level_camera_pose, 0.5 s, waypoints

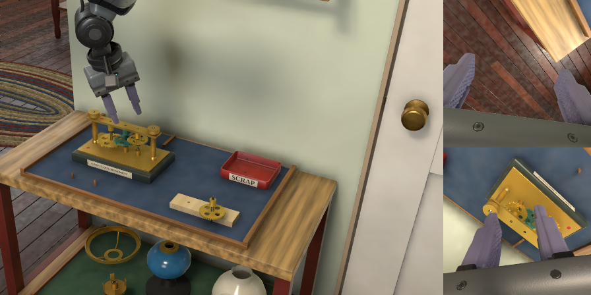R -171 537 1071, 23 95 20, -87 29 -40, 40. L -516 506 1271, 14 99 -7, 30 -11 -95, 94. Base. Camera 723, 3 50 87, 100 -6 0
R457634518523595520413529460040 L371626568514599493530489405094 B500500500

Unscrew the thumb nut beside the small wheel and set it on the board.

R466640526509599508414504550040
